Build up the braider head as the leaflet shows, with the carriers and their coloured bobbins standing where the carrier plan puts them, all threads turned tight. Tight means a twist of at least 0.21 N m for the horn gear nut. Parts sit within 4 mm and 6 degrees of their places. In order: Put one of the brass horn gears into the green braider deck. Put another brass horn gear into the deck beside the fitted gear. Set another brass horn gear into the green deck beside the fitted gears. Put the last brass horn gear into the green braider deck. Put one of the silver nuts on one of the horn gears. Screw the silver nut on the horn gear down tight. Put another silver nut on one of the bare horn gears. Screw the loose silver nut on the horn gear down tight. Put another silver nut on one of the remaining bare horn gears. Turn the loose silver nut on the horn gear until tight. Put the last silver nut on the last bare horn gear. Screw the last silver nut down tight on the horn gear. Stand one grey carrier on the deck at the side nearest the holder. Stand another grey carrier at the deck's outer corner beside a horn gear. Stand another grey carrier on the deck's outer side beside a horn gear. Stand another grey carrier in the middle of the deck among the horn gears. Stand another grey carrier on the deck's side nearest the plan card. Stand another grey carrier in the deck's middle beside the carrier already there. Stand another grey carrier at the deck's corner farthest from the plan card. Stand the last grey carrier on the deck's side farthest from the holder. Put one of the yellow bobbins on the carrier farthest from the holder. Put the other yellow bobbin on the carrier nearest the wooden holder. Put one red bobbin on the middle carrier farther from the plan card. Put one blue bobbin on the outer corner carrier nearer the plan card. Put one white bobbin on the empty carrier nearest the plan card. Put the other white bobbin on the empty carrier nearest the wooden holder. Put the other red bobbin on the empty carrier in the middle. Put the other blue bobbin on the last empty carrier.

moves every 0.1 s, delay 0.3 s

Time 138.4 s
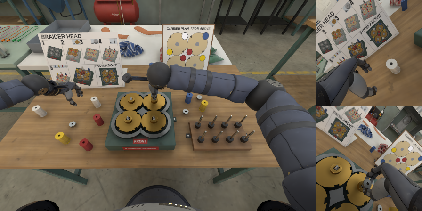C552 R495609355499600500497499600019t515527625i524562626m506560625r490542556l478542551e576568315 L395625363500600500504500400050t515486624i524421626m506421625r490460566l479461559e366553267 E500552

R500509500 L500501500
R500510500499501500500
R500510500499503500500t506528490r500501500
R501510500499515500500
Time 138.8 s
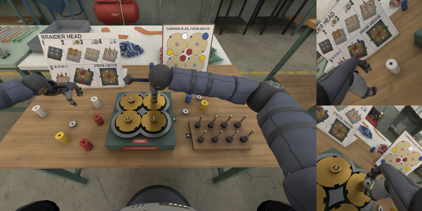C552 R495610356498600502496498600019t514527624i524562626m506560625r490542556l478542551e577570315 L395625363500600500504500400050t515486624i524421626m506421625r490460566l479461559e365553268 E500552

R501510499499529500500e475506504
R500510499499535499500e468504505
R500509499499536499500e468496506
R500509499499536499500t504528490e467487507
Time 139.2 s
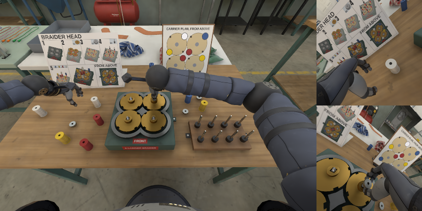C552 R495610356497600502512498599019t514527624i524562626m506560625r490543556l478542551e574570315 L394625363500600500504500400050t515486624i524421626m506421625r490460566l479461559e365553268 E500552

R500509499499534499500e470483506
R500508500499522499500e480490503
Re492496501
Rt509527491m499486494
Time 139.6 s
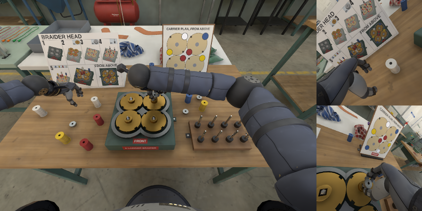C552 R495610355498600503561499579019t512527624i524562626m506561625r490543556l478542551e561567318 L395626363500600500504500400050t515486624i524421626m506421625r490460566l479461559e366553268 E500552

hold
Rt506520494i498488496m500491496
Rt500507498i499496499m501498499
Rt498500500i500501500m501502500
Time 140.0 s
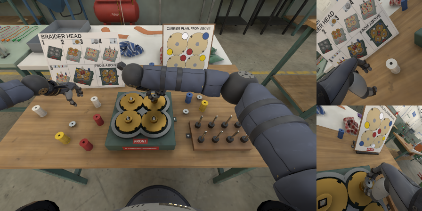C552 R495612355499600502570499571018t512528624i524561626m505560625r490543556l478542551e557564319 L395626363500600500504500400050t515486624i524421626m506421625r490460566l479461559e366553267 E500552

Rt498499500i500502500m500503500
Rt499498500i500503500m500504500
Rt500497499i500504499m500505500
Rt502491500i499512500m500511501r500498503l500499504
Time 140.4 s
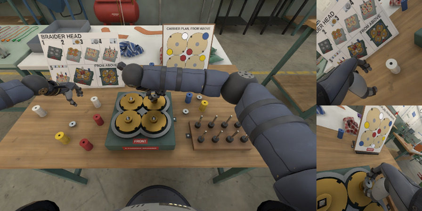C552 R495612355499600502570499571021t512525624i524562626m506561625r490543556l478542551e557564319 L395626363500600500504500400050t515486624i524421626m506421625r490460566l479461559e366553267 E500552

R500500500t504492500i499510500r500499503l500499503
Rt504495501r500498507l501498506
Rt502501501m500503500r500500504l500500503
Rt501503500r500500504l500500503
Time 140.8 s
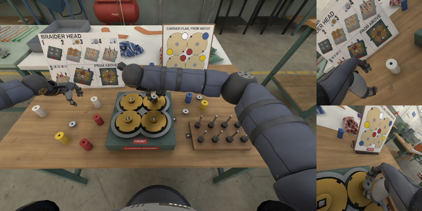C552 R495612355499600502571499571039t513518624i524573626m506571625r490542558l478541553e557564319 L395626363500600500504500400050t515486624i524421626m506421625r490460566l479461559e366553267 E500552

Rt500503500r500500502l500500502
Rr500500502
R500501501499500499500r500500502
R500501503498500499500r500500502l501500501e497494501
R503500506r500499501
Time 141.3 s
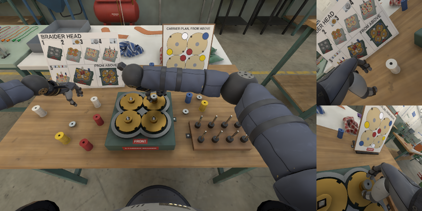C552 R495612355499600502571499571040t515519624i523574626m506574625r490541563l478540557e556564319 L395626363500600500504500400050t515486624i524421626m506421625r490460566l479461559e366553267 E500552

R506499509r500499501
R503500512500496500500l500499501
R499500514500491500500
R500500515501489500500t503509499
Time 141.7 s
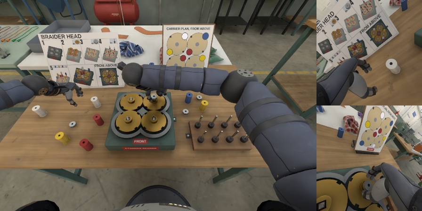C552 R496613356500600500570500571041t514518625i523574626m506574625r490541566l479540559e556563319 L395626363500600500504500400050t515486624i524421626m506421625r490460566l479461559e366553267 E500552

R504500516501489500500t502512499
R508500513500488500500t501514499
R511500509500488500500t498513499
R513501503500488499500t495511499
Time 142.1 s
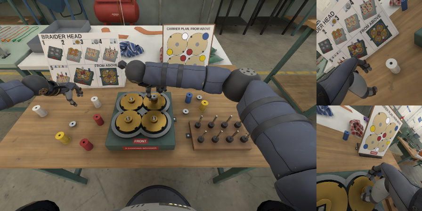C552 R495613361500600500562500579048t515511625i523574626m506574625r490540566l478539560e558562319 L395626363500600500504500400050t515486624i524421626m506421625r490460566l479461559e366553268 E500552

R512501497500488499500t493506499
R509501492500488500500t491501499e520496498
R504501489500488500500t492496500
R498501488500488500500t494492501
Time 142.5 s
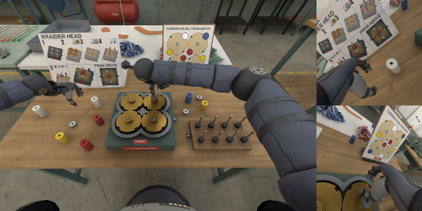C552 R499613365500600500546500589032t520528624i523574626m506574625r490540566l478539560e566560318 L395626363500600500504500400050t515486624i524421626m506421625r490460566l479461559e366553267 E500552

R494501488500487500500t497489501
R489502489500487500500t500488502
R485501492500488500500t502488502
R483501497500488500500t506489502
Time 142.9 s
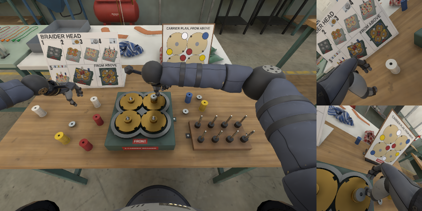C552 R500612362500600500532499595029t512530622i523574626m506574625r490540566l478539560e571559318 L395625363500600500504500400050t515486624i524421626m506421625r490460566l479461559e365553267 E500552

R481500502500488501500t510492501
R483500507500488501500t513498501
R488500511500489500500t514505501
R494500513501489500500t510511500e502495500
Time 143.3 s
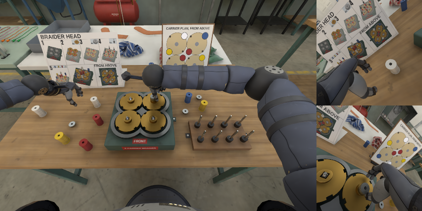C552 R495613359501600500514500599043t505516624i523574626m506574625r490540566l478539560e571559318 L394625363500600500504500400050t515486624i524421626m506421625r490460566l479461559e365553267 E500552

R500499514501489501500t505513500
R506499511500489500500t500514499
R509500508500488500500t496513499
R512500504500488500500t492510499
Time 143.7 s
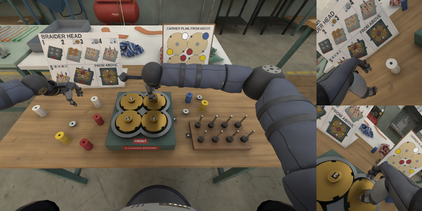C552 R491613362501600500496500600051t520508625i523574626m506574625r490540566l478539560e571558318 L395626363500600500504500400050t515486624i524421626m506421625r490460566l479461559e366553267 E500552

R514501498500488500500t489504500 L502499500
R512502492500488500500t487498501
R508503487500488500500t488491501
R500503484500487500500t492487502
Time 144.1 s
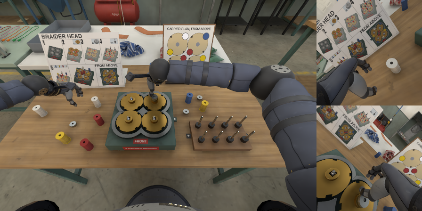C552 R493613365500600500477500597030t525529623i523574626m506574625r490540566l478539560e578558316 L395626363500600500504500400050t515486624i524421626m506421625r490460566l479461559e366553267 E500552

R494502484500487500500t496485502
R489501487500488500500t500487502
R485501490500488501500t504490501e498498501
R483500494500488501500t508494501
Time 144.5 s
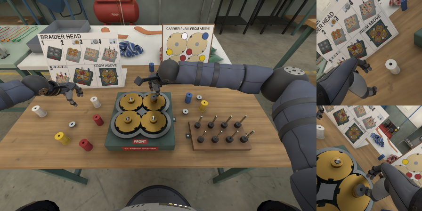C552 R495613361500600500462500592031t511528623i523574626m506574625r490540566l478539560e582558315 L395626363500600500504500400050t515486624i524421626m506421625r490460566l479461559e365553267 E500552

R483500498500488500500t512499501 L499500499
R484500503500488500500t514506501
R487500507500488501500t513513501 L499501501
R492500511500489501500t510519500
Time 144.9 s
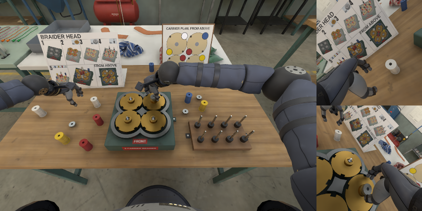C552 R490613358500600501446500584049t504510624i523574626m506574625r490540566l478539560e581557315 L395625363500600500504500400050t515486624i524421626m506421625r490460566l479461559e365553267 E500552

R498500513500489500500t503523499
R504501512501488500500t498523498 L500501501
R510501509501488500500t491519498
R514501504500488500500t489510499
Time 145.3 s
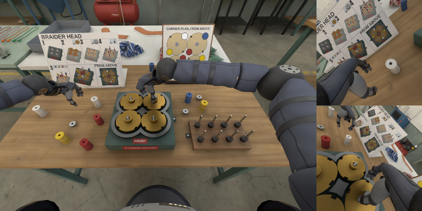C552 R486613360500600500430500572051t526508625i523574626m506574625r490540566l478539560e579557317 L395625363500600500504500400050t515486624i524421626m506421625r490460566l479461559e366553268 E500552

R515502498500488500500t488500501 L502499501
R512503492500488500500t489493502
R508503487500488500500t492487503
R503503483499488500500t496483503e508499497 L500499499
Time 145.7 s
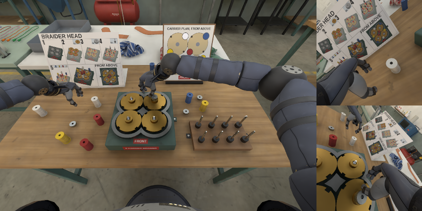C552 R488613362500600501420500560025t523534621i523574626m506574625r490540566l478539560e581557315 L395626363500600500504500400050t515486624i524421626m506421625r490460566l479461559e366553267 E500552

R497502482499488500500t501483503e502501499
R492501483500488500500t507485502e499503500
R488501485500488500500t511490502
R485501490499488500500t514497502 L499500499
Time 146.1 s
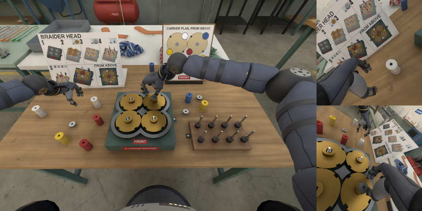C552 R491613358500600501411500545030t506529622i523574626m506574625r490540566l478539560e585558314 L395626363500600500504500400050t515486624i524421626m506421625r490460566l479461559e366553267 E500552

R484501495499488501500t515504501
R485501500499488501500t514512501
R487501505500488501500t510519500
R491501508500488501500t505525500 L498501500
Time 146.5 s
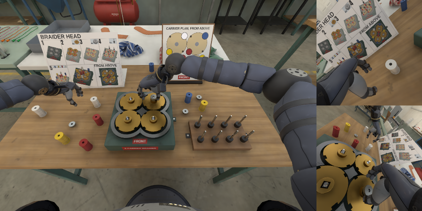C552 R488613354501600501404501529054t508505624i523574626m506574625r490540566l478539560e582559315 L395625363500600500504500400050t515486624i524421626m506421625r490460566l479461559e365553267 E500552

R496501510500488501500t499529499
R502501511501488501500t493530498 L499502501
R506501510501488501500t487528498 L500502502
R510502508500487500500t485519498
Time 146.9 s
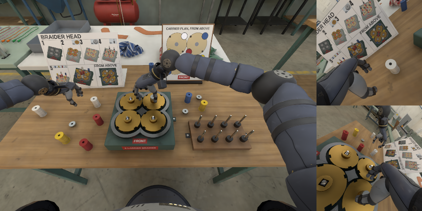C552 R484614355501600500401501511058t530501624i523574626m506574625r490540566l478539560e576562317 L394625363500600500504500400050t515486624i524421626m506421625r490460566l479461559e365553268 E500552

R514503504500487500500t483506500
R515504496500487500500t486494503
R514504491500489500500t483486504e507500498 L503499501
R511503493500493499500t485478506e506499498
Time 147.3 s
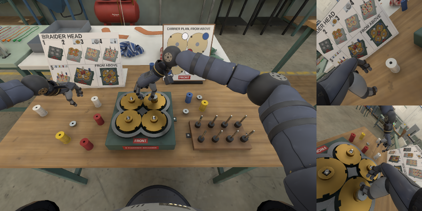C552 R486613357500600500400500494021t530538620i523574626m506574625r490540566l478539560e576563317 L395625363500600500504500400050t515486624i524421626m506421625r490460566l479461559e366553268 E500552

R509503498t489471507
Rt494465507
Rt501462506
R507506499499500500500t507465504
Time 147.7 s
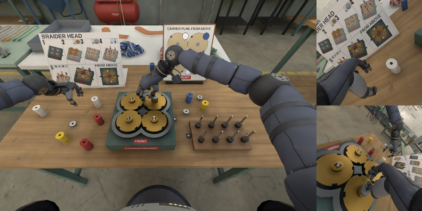C552 R490613354500600501402500479014t508546618i523574626m506574625r490540566l478539560e577564316 L395626363500600500504500400050t515486624i524421626m506421625r490460566l479461559e366553268 E500552

Rt510480501
R499499498t508503501 L499499499
R498499494t507513501
R499500489t505515500 L498500499
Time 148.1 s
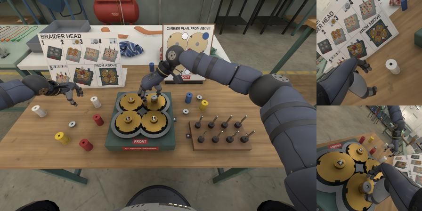C552 R491614354500600500402500479049t506510624i523574626m506574625r490540566l478539560e577564315 L395626363500600500504500400050t515486624i524421626m506421625r490460566l479461559e365553267 E500552

R497500487t502511500
R490500488t502511499
R484500493t502512499
R481500500t500512499 L499501501
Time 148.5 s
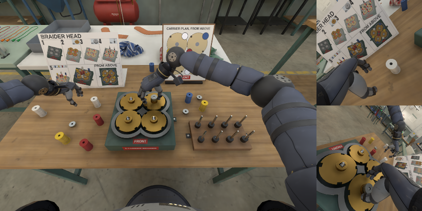C552 R491614351500600501402500479048t513511625i523574626m506574625r490540566l478539560e579564315 L395626363500600500504500400050t515486624i524421626m506421625r490460566l479461559e366553267 E500552

R484501508t498511499
R489501514t495507499
R496501517t493503499
R502501518t493498500
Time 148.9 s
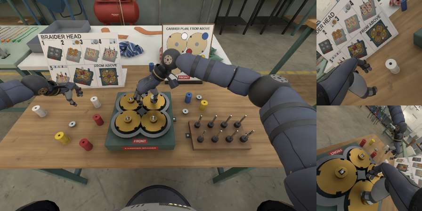C552 R485614349500600500402500479040t520519625i523574626m506574625r490540566l478539560e576565316 L395625363500600500504500400050t515486624i524421626m506421625r490460566l479461559e365553268 E500552

R508501516t494495500
R513501512t496492501e503497500
R516501506t498490501 L501500500
R517500500t500492501
